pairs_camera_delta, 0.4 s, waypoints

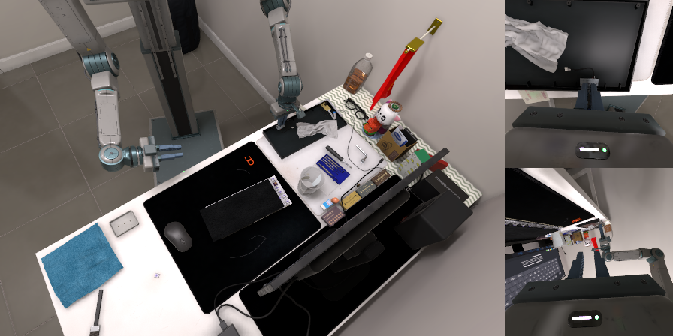R -260 -58 952, 89 -13 44, -28 -92 28, 20. L 123 -195 1153, -6 46 89, -88 39 -26, 4. Camera 1720, 6 -46 -89

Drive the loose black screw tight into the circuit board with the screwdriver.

R: position x=+1 y=+1 z=+0 rotation rx=+0.0 ry=-0.1 rz=+0.0 | L: position x=+1 y=-4 z=-7 rotation rx=+0.6 ry=-1.4 rz=-3.1 grip=-4
